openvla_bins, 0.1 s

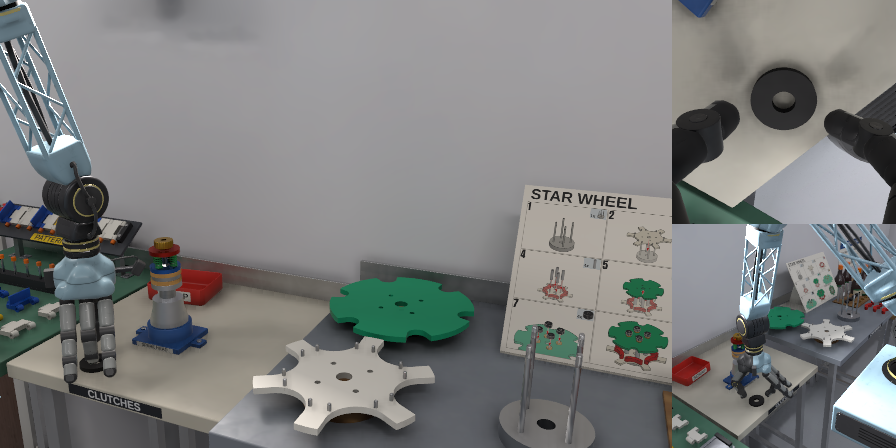R -440 218 1157, 0 96 29, 31 28 -91, 64, tips 0 -46 173, 30 121 161, 0 41 172, -30 120 161. Base. Camera 595, 1 -96 -29

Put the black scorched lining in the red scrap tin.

128 132 129 128 128 128 110 128 128 127 128 128 128 128 129 128 128 128 128 128 128 128
